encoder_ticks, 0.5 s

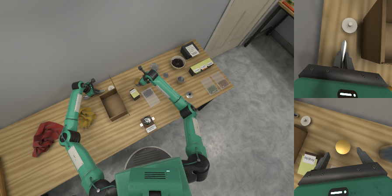R joints 58 18 -46 74 -126 79 -8, 776 -91 72, 35 35 -87, 70 -71 0, 90. L joints 70 32 -66 50 -87 78 -68, 784 278 21, 7 -43 -90, -98 -17 0, 13. Torso joints 559. Base. Camera 194 -7 1221, 34 -8 -94, -24 -97 0
2712,2258,1530,2890,614,2948,1959,90,2844,2408,1298,2615,1054,2939,1276,13,559,0,0,2048

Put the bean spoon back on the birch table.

2711,2259,1530,2894,614,2949,1961,90,2841,2409,1298,2613,1054,2935,1272,0,559,0,0,2048
